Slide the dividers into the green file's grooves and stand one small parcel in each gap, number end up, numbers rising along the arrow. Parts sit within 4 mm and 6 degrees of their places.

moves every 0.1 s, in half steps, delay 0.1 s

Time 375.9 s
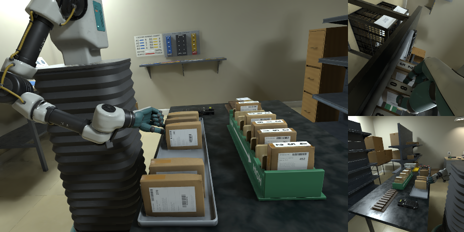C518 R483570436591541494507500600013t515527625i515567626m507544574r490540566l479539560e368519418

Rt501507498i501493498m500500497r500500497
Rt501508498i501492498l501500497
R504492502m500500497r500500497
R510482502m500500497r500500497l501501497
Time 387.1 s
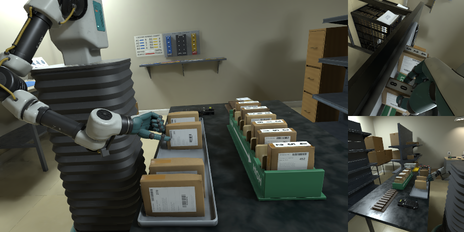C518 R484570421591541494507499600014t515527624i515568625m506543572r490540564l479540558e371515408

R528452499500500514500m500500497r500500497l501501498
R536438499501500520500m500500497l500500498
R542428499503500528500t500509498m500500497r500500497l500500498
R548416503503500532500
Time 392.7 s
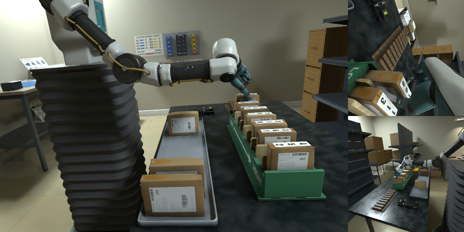C518 R561550456558581498505499600014t515527624i515567625m506545563r490542556l478542551e458514433

R496506504t500499500i500501500r500499500
Rt501497500i500503500r500499500
R498498502t501497500i500503500
R498482502
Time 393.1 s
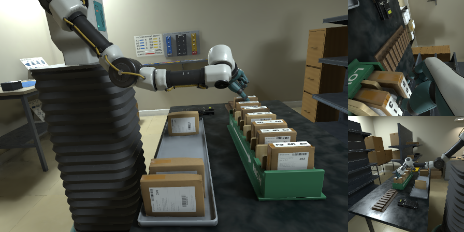C518 R560552456561579498505499600017t515525624i515569626m506545563r490542556l478542551e456516434

R494466502t500495500i500504500m500500501r500500501l500500501
R476456501500500498500t500494500i500505500m500499505r500500503l500500503
R452458499500500494500m500500506r500499504l500499503
R422466498498502490500m500500506r500499507l501498506
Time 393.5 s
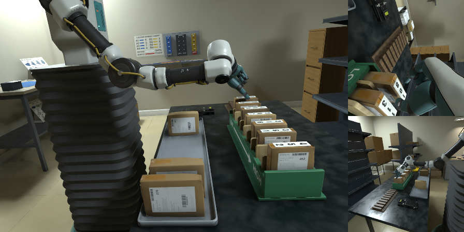C518 R559547456562579498505499600024t515520624i515573626m506545564r490542557l478542552e454517433

R402474497498502488500t500499500m500500506l500499503
R388484499498500486500m500499505r500500504l500500503
R386490499498500484500m500499504r500500502l500500502
R386496499499500480500r500500502
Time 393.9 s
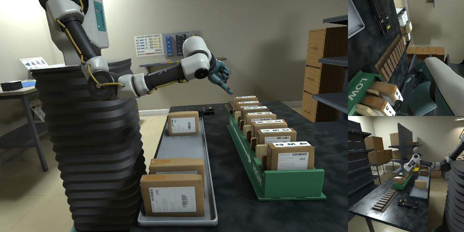C518 R541542455568573497505499600027t515518624i515576626m506544572r490541564l478540557e436526427

R386498499499500480500
R386502499497500480500
R384504499497500478500l501499501
R384508499499500478500
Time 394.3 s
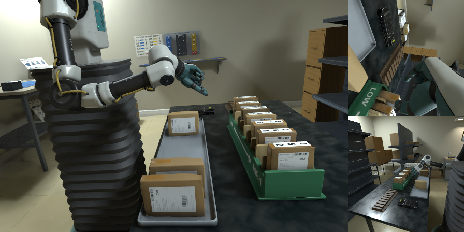C518 R518542454577563496506500600027t515518624i515576626m506544574r490541566l478540559e409529418

R386514499499502478500
R392524499499502480500
R396534499499500482500
R410544497496500484500
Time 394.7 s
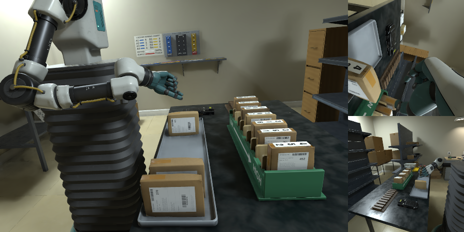C518 R495544453586551495506499600027t515518624i515576626m506544574r490541566l479539559e380520410

R426554498496502488500
R446564498498502490500
R466568499498500492500
R484558500498500494500
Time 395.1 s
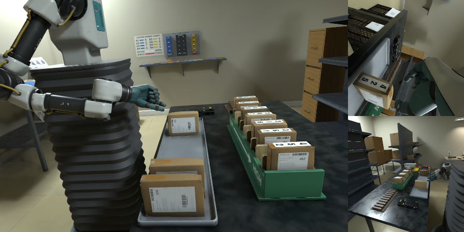C518 R479554452590543494507500600027t515518624i515576626m506544574r490541566l479539559e361516421

R496542502
R502520502
hold
hold
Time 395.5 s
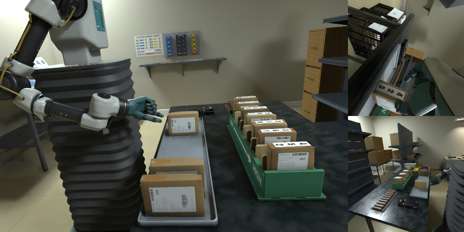C518 R476564452591540494507500600027t515518624i515576626m506544574r490541566l479539559e359518429

R502498502
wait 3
R506500502
hold
hold
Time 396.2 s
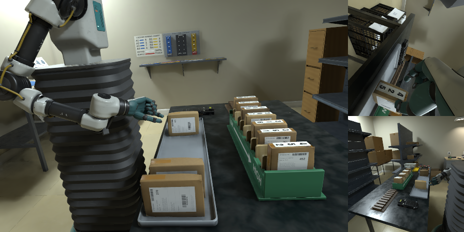C518 R477564452591540494507500600027t515518624i515576626m506544574r490541566l479539559e359518429

hold
R510506498
R520516497
R530520497500500502500
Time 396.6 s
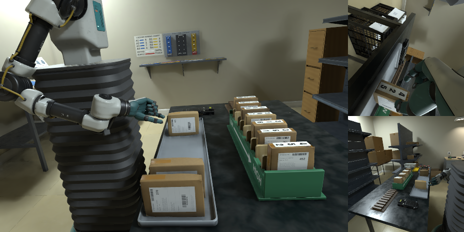C518 R478565452591540494507500600027t515518624i515576626m506544574r490541566l479539559e360519429

R536520499
R532516499
R524512499t500505500i500494500
R514506500
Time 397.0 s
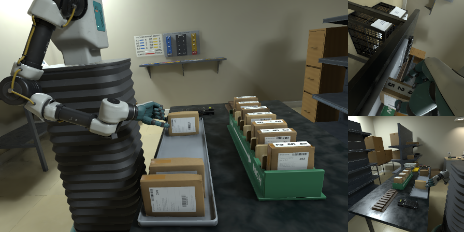C518 R484569451591541494507500600027t515518624i515576626m506544574r490541566l479539559e366523431

R508502502t500505500i500494500
Rt500504500i500494500
Rt500501500i500497500
Rt500505499i500493498m500500499r500500499l500500499
Rt500510498i501490497m500500497r500500497l500500497
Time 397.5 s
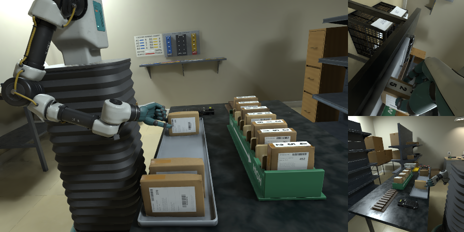C518 R485570451591541494507500600020t515522625i515570626m506544574r490541566l479539559e368524431

Rt501510498l501500497
R506492500t501512498i501490498m500500497r500500497
R512480500m500500497r500500497l501501497
R520464499500500504500m500500497
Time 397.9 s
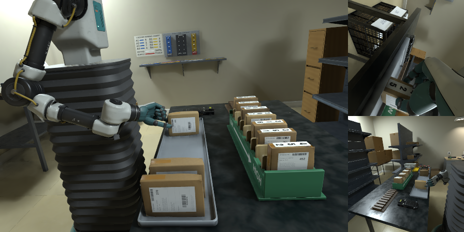C518 R485570451591541494507500600019t515522624i515568625m506544571r490540563l479539557e368524431

R528450499502500508500t500510498m500500497r500500497
R538434499502500512500m500500497r500500497l500500498
R546422499502500516500
R550412497501500518500m500500497r500501497l500500498
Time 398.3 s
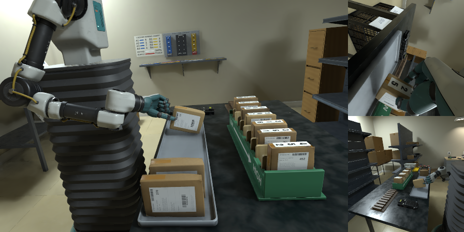C518 R490561450589545494507500600018t515523624i515569625m506544567r490540560l479540554e372524423

R556406498501500518500
R560400498502498516500
R564394498502496514500m500501498r499501499l500501499
R564398498502494514500
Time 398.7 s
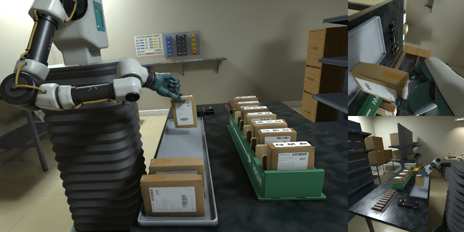C518 R501543450583555495506501600018t515523625i515569625m506544564r491541557l479540552e389521406

R568400498502492514500
R572410498502492516500r500501499l500501499
R576422498500492514500
R580434496500492514500
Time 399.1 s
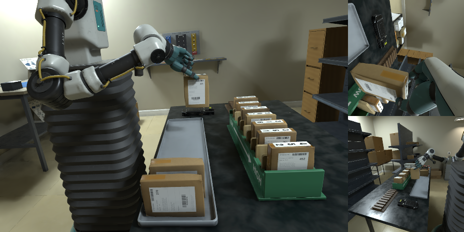C518 R515524449577564499501500600019t515523624i515569625m506545563r490542557l479541551e413520403

R586450496500492514500
R592464495500492514500
R596478495500492514500
R600488495500494514500
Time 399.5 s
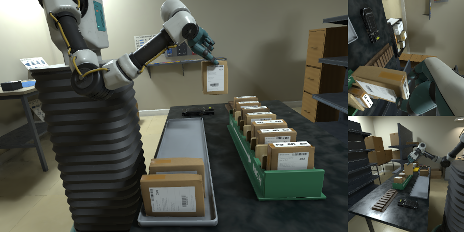C518 R532514448570571503495501600019t515523624i515569625m506545563r490542556l478542551e439518412

R604496497500494512500
R600502497500494510500
R584508496500496506500
R568510498500498504500
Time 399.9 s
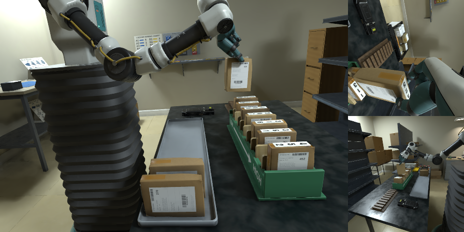C518 R553514447563578507490500599019t515523624i515569625m506545563r490542556l478542551e460508421

R544512497
R524508499
R508504500
R502498502
